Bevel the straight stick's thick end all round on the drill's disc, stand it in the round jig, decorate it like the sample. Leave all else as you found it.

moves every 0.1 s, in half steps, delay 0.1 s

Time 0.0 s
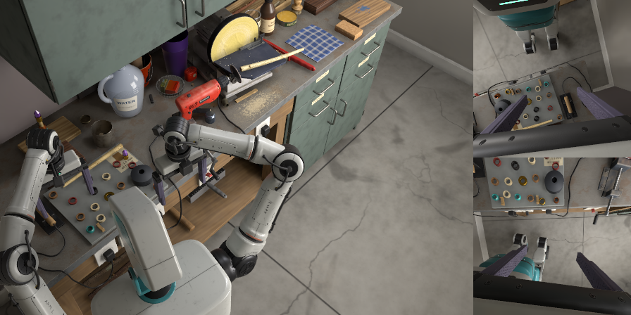C551 R468815468500600500581500559128e540767458 L388809452500600500419500441128e384760380

hold
R500496500 L500496500
R500488500e500486500 L500486500e500488500
R500474500e500472500 L500474500e500472500
R500462500e500462500 L500464500e500462500
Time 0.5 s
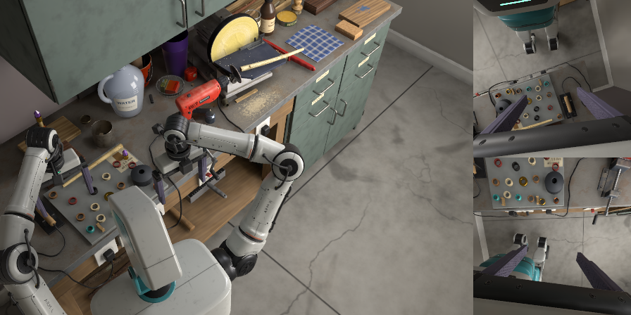C551 R468813468500600500581500559128e540766458 L388806452500600500419500441128e384759380

R500454500e498458500 L500454500e502460502
R500448500e498456498 L500448500e502460504
R500454500e498458498 L500454500e502460502
R500462500e500460500 L500462500e500460500
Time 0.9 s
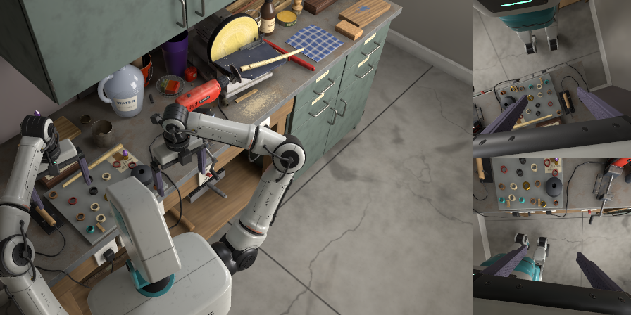C551 R468803468500600500581500559128e540757457 L388796452500600500419500441128e384751380

R500464500e500460502 L500462500e500460500
R500460500e500460500 L500460500e500460500
R500458500e500460500 L500460500e500460500
R500460500e500460500 L500460500e500460500
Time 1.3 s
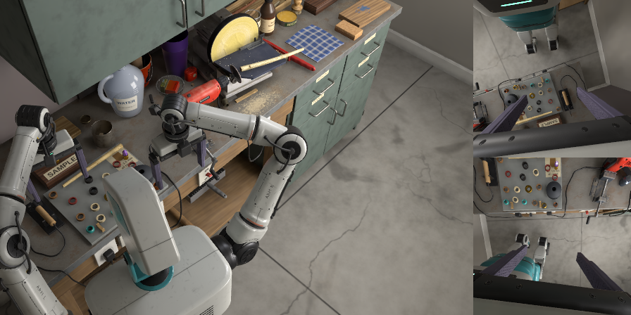C551 R468794468500600500581500559128e540748457 L388787452500600500419500441128e384742380

R500462500e500460500 L500460500e500460500
R500462500e500460500 L500462500e500460500
R500460500e500460500 L500462500e500460500
R500460500e500460500 L500460500e500460500
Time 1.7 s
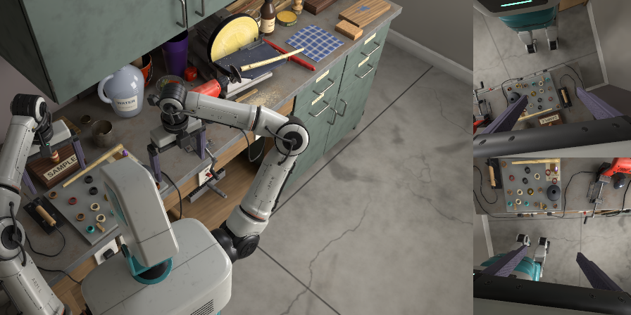C551 R468785468500600500581500559128e540739457 L388779452500600500419500441128e384733380

R500460500e500460500 L500460500e500460500
R500464500e502462502 L500464500e498460498
R500474500e504464504 L500474500e496460496
R500486500e502476502 L500486500e496474496
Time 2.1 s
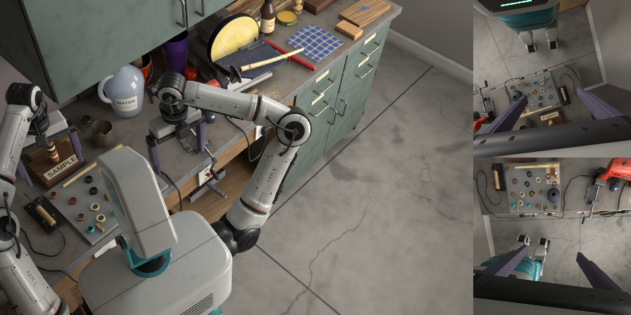C551 R468777468500600500581500559128e540730457 L388770452500600500419500441128e384724380

hold
hold
hold
hold
hold
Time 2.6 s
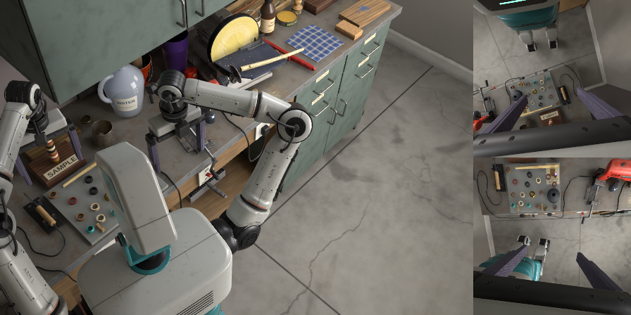C551 R468776468500600500581500559128e540727458 L388769452500600500419500441128e384721380

B500500498
B500500494
B500500487
B500500479
R502500500 B500500471
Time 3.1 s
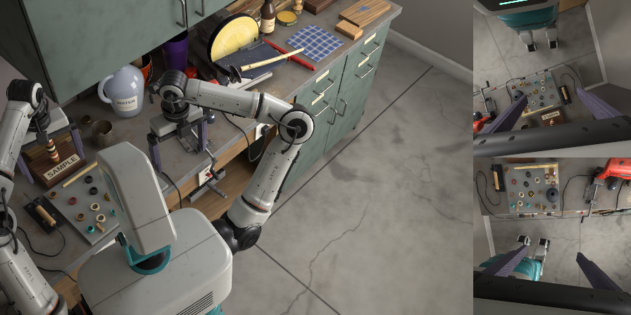C551 R470776468500600500582500557128e542727456 L390769454500600500418500443128e384721381

B499500464
B499500458
L502498500 B499500452
B500500447
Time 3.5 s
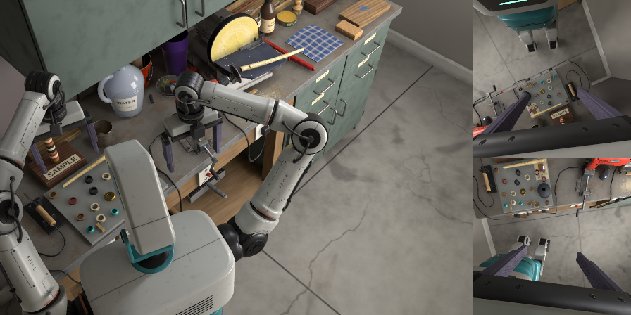C551 R480776467500600500588500548128e550727448 L399769461500600500412500452128e385721390

L502500502 B500500441
R502500500 B499500436
B499500431
B499500428
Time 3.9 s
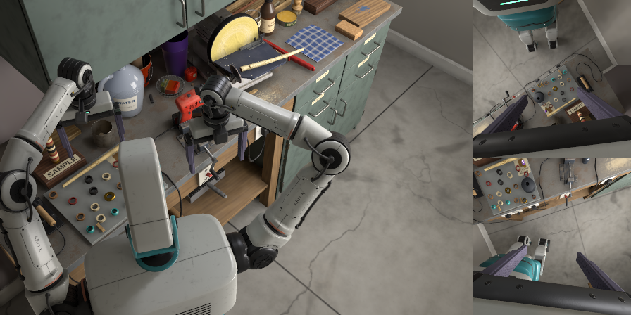C551 R496776463500600500595500532128e562727432 L415769472500600500405500468128e389721404

B499500424
B499500422
B499500419
B499500418
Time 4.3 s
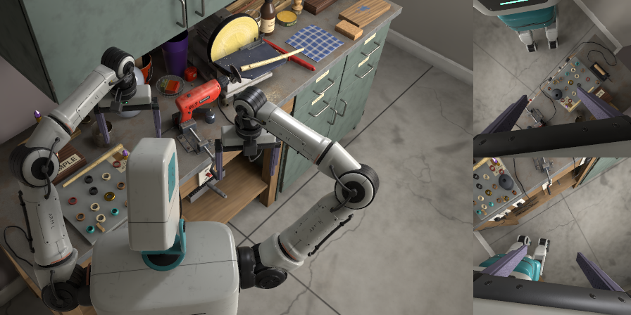C551 R516776453500600500600500509128e573727408 L439769481500600500400500491128e398721421

B499500417
B499500417
B499500417
B499500419
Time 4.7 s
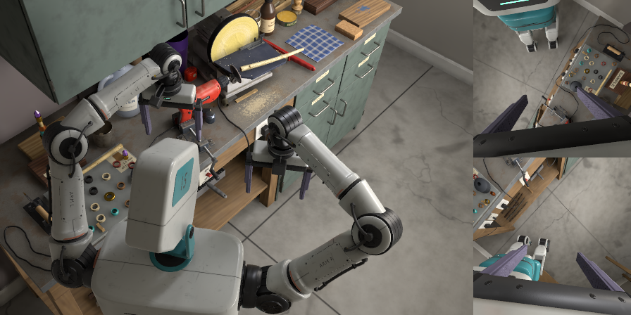C551 R534776438500600500599500484128e578728380 L467769484500600500401500516128e412721436

B499500420
L500500500 B499500423
B499500426
B499500429
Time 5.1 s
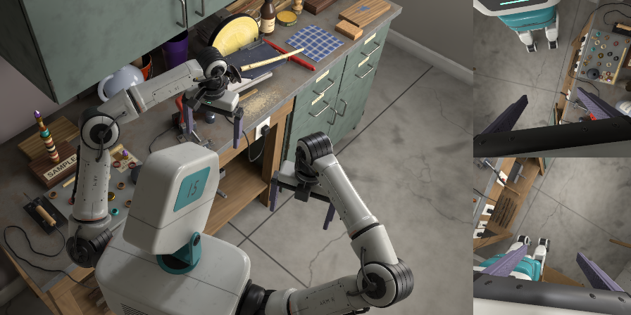C551 R548776419500600500592500460128e576728352 L494769480500600500408500539128e429721447

B499500433
B499500438
B499500443
B499500449
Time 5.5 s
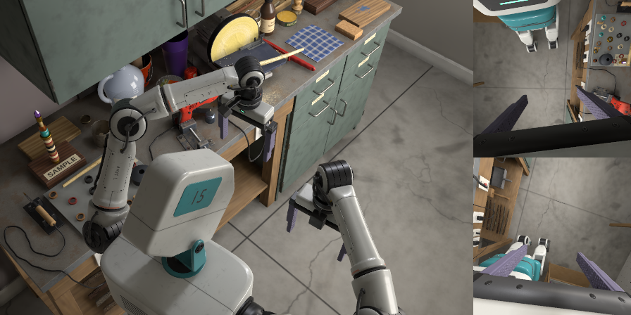C551 R556776401500600500582500442128e569728330 L515769472500600500418500557128e445721453

B500501455
B500501461
L498500502 B500500467
R500500502 B499499475
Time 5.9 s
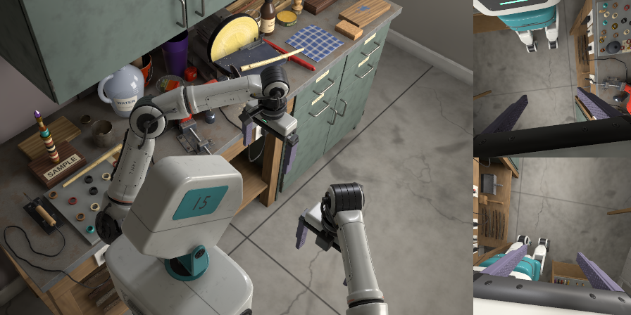C551 R558776389500600500573500431128e562727316 L528769464500600500427500569128e456721455

B500500482
L498500502 B500500489
B501500496
R500500502 B507500500
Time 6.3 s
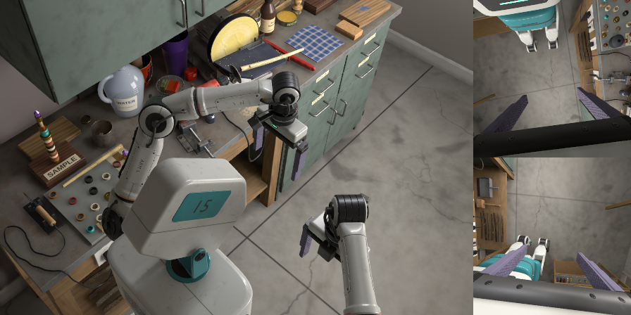C551 R559776383500600500568500427128e558727310 L534769460500600500431500573128e461721456

B517500501
B530500500
R504502504 B541500500
B550500501
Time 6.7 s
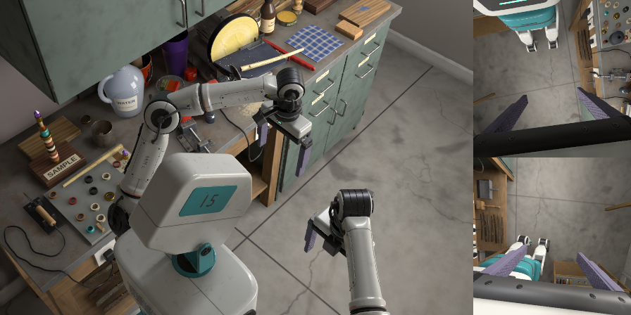C551 R566776389500600500568500427128e567727319 L540769466501600500431500573128e469721464

B556500501
B561500501
B564500501
B565500502
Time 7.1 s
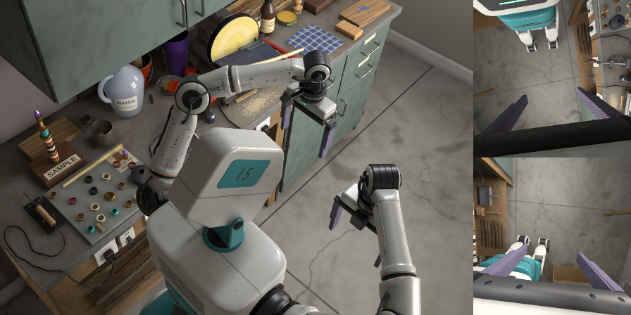C551 R582776405500600500569500427128e581727332 L556769482500600500431500573128e483721477

B563500502
B558500501
B552500501
B544500501
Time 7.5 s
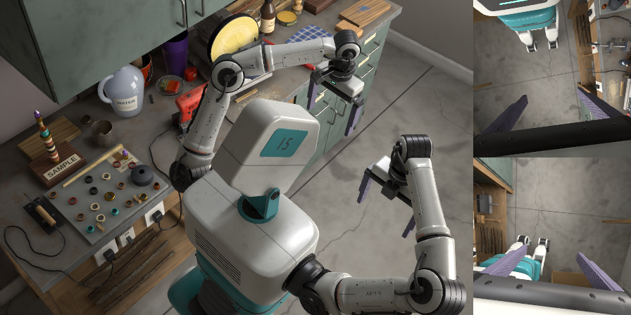C551 R604776426500600500569500428128e605727355 L578769503500600500431500572128e507721500

B534500501
B523500500
B512500500
B503500503
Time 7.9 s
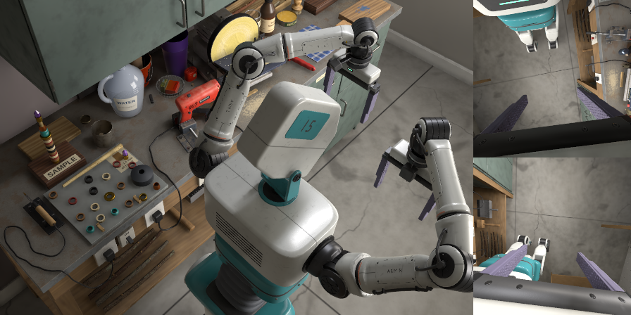C551 R614776436500600500569500428128e613727363 L587770513500600500431500572128e514721507

B499500509
B499500517
B500500526
B501500535
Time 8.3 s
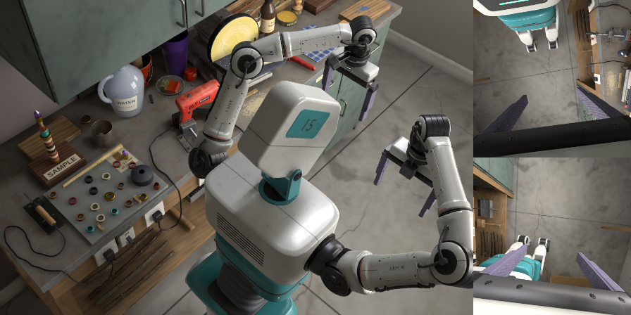C551 R613776438500600500571500430128e615727365 L585769514500600500429500570128e512721507

R500500502 B501500543
L498500500 B500500550
B500500556
B500500562
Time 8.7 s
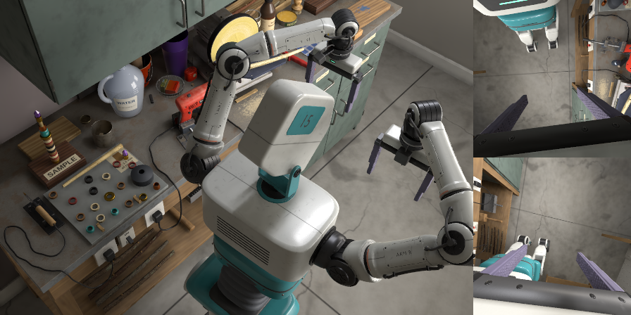C551 R611776450500600500579500439128e622727378 L573769522500600500420500561128e502721505

L498500502 B500500567
B500500572
B500500576
B500500579
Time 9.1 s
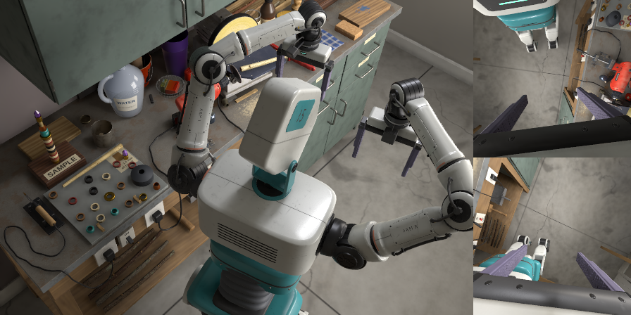C551 R604776467500600500590500456128e629727399 L552769530500600500410500543128e486721500

R498500500 B500500581
B500500581
B500500581
R500500500 B500500580
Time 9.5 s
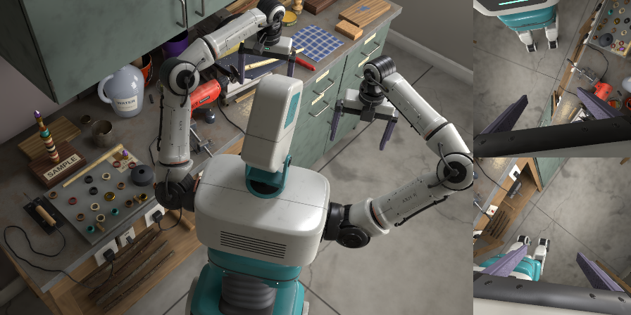C551 R591776486500600500598500480128e632727426 L525769534500600500402500520128e468721489

B500500578
B500500575
B500500572
B500500567
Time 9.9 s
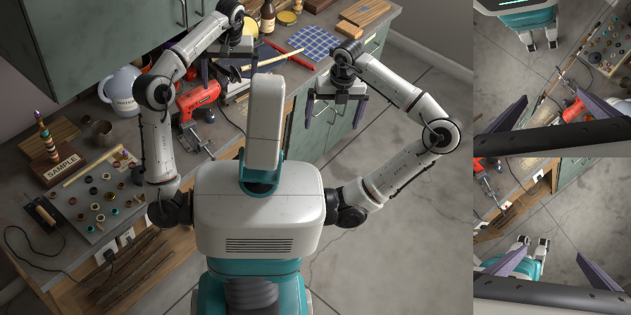C551 R574776501500600500600500504128e628727452 L499769532500600500400500496128e454721474

B500500561
B500500555
R502500500 L502500500 B500500548
B500500540
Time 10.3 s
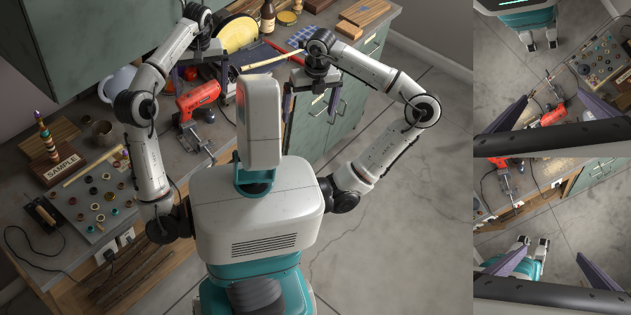C551 R558776510500600500597500522128e621727472 L478769526500600500403500477128e446721461

B500500532
B500500525
L502500500 B500500516
R502500500 B500500507
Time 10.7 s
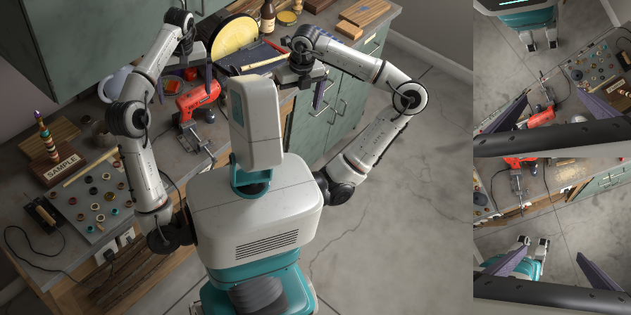C551 R549776513500600500594500533128e615727483 L468769520500600500406500467128e442721452

hold
hold
hold
hold
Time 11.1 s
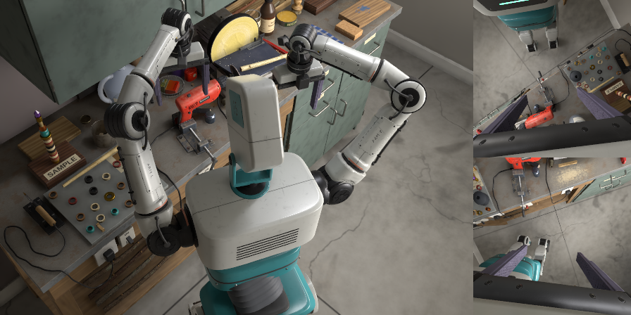C551 R548776513500600500594500534128e615727483 L467769520500600500406500466128e443721452

hold
R502500502500502502500
R506500506498504506500
R510500510496506512500e520512494
R512502516496510516500e528516488
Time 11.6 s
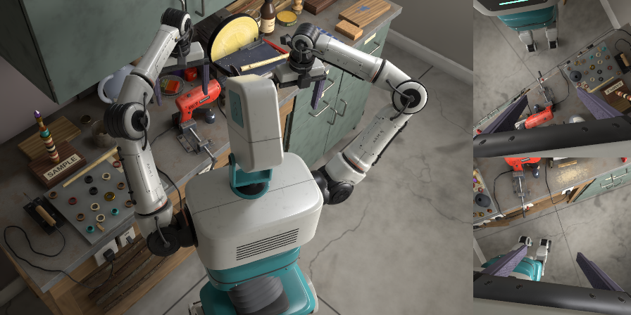C551 R549776515495600498595505531128e617729483 L467769520500600500406500466128e443721452

R516502520494514520500e534522488
R518504524492516526500e542530488
R520506528492516532500e548540487
R522508530490518536500e552548487
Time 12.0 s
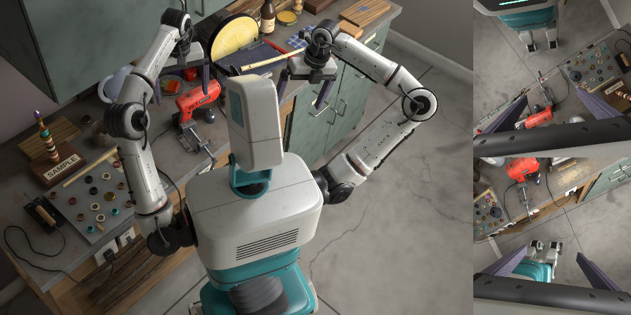C551 R553777519479598495595522521128e623733481 L467769520500600500406500466128e442721452

R522510534490518538500e552556489
R520514538488518542500e552562493
R516518540486520544500e550572495
R512524540483518546500e546578499
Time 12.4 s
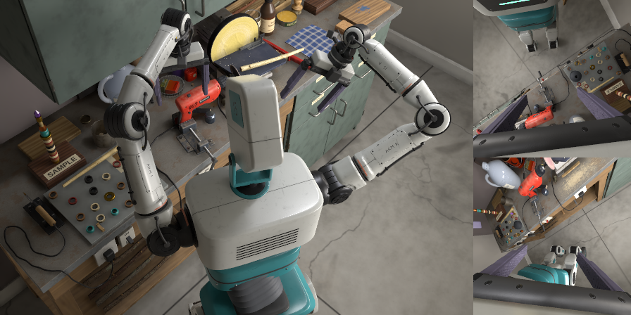C551 R557779527449586491586552504128e635746479 L467769520500600500406500466128e443721452

R506528540483516546500e540584504
R496532542481514546500e532588510
R486538542481512546500e524590514
R476540540480510544500e516592520
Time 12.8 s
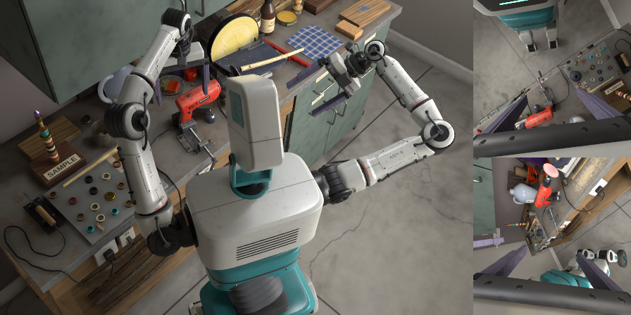C551 R557786536421560488561578486128e644764480 L467769520500600500406500466128e442721452

R466542536480508542500e508592526
R456544532480506538500e498584532
R444542525480502534500e492580536
R438544519478500528500e484570538
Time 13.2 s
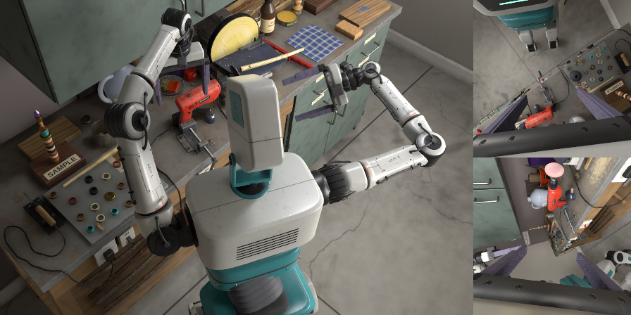C551 R549795543406531485534589470128e646784486 L467769520500600500406500466128e443721452

R432540513480500526500e478558538
R430536507482498522500e474552538
R432534501484496516500e472548536
R436528497486496512500e472540532
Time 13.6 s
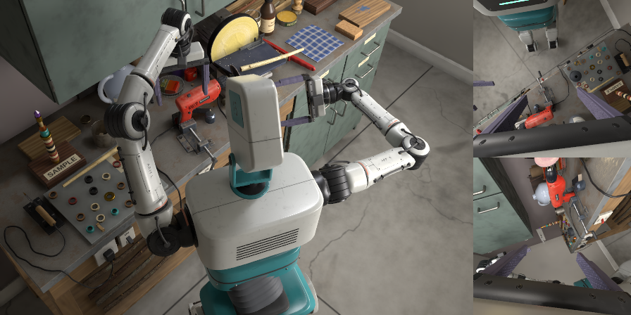C551 R532804545403509479517588456128e639801496 L467769520500600500406500466128e443721452

R440526493488496510500e474532528
R448522491490496508500e478522524
R460516492492498506500e482516518
R472510494494498504500e488514510
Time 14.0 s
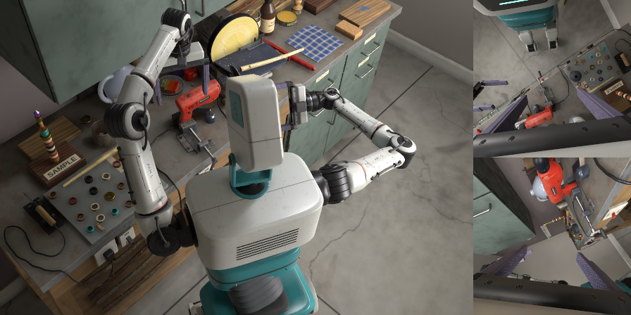C551 R520809544403501476513585450128e634807502 L467769520500600500406500466128e443721452

R482508494e492506508
hold
hold
hold
